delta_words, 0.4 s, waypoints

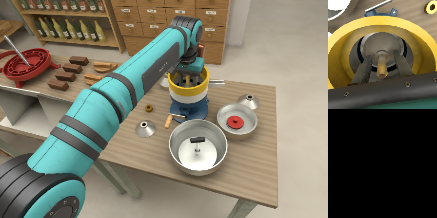R 26 559 565, 0 100 0, -91 0 42, 46. Camera 721, -9 78 62, 99 12 0

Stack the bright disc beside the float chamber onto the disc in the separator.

R right 10 up 82 away 1 tipaway 0
